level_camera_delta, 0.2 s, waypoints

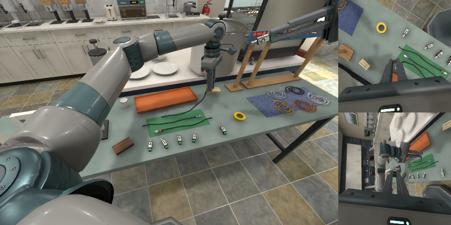R 327 130 471, -86 44 24, 42 90 -15, 13. L 211 403 588, 16 99 -2, -56 7 -82, 13. Camera 1385, 0 70 71, 100 0 0

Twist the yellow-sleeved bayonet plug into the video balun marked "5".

R489502507500500500487 L469441494499489492487
